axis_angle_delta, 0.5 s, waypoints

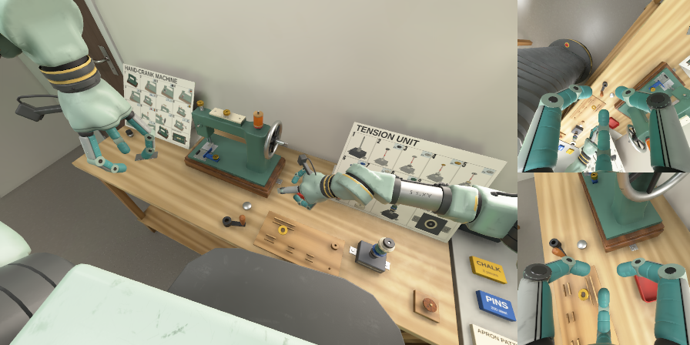R 484 28 152, 28 62 -73, 58 -72 -39, 42, tips 0 -30 133, 24 15 132, -25 15 132. L 305 349 398, -1 0 -100, 50 86 -1, 40, tips 0 28 146, 24 -14 147, -24 -14 146. Base. Head 16 51. Camera 99 22 694, 61 17 -77, 27 -96 0

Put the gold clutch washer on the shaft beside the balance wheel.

right position: -4.6 -0.2 -3.4; rotation: -0.73 -0.33 0.60 37.6; gripper: 4.3; thumb: 0.0 0.0 0.1; index: 0.1 0.1 0.0; middle: 0.0 0.0 0.0
left rotation: 0.97 -0.22 -0.06 0.1; gripper: 4.0; thumb: 0.0 -0.1 0.0; index: 0.0 0.0 0.0; middle: 0.1 0.0 0.0
base: 0.0 0.0 0.0
